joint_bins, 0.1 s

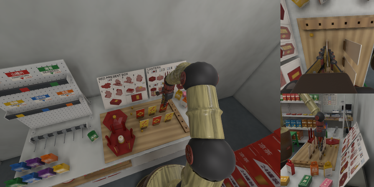R joints 8 24 32 82 0 41 70, 637 -86 117, 0 0 -100, -98 -20 0, 2. Torso joints 256. Camera 57 182 945, 66 -7 -75, -11 -99 0

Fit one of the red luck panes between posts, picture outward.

128 126 127 129 128 131 128 1 128
